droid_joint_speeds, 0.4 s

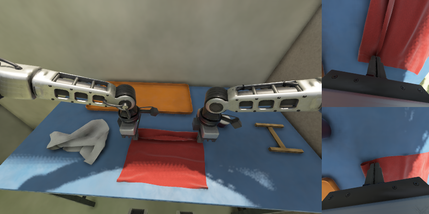R joints 90 39 -112 111 83 -70 -16, 383 -144 26, -2 0 -100, -100 2 2, 2. L joints 92 34 -114 109 -95 68 -15, 384 120 24, -2 0 -100, -100 1 2, 2. Torso joints 392. Base. Camera 121 4 467, 70 3 -71, 4 -100 0

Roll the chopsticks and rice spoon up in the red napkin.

[0.00, 0.00, 0.00, 0.01, 0.00, -0.01, 0.00, 0.75, 0.00, 0.00, 0.00, 0.01, 0.01, 0.00, 0.00, 0.75, 0.000, 0.000, 0.000, 0.000]
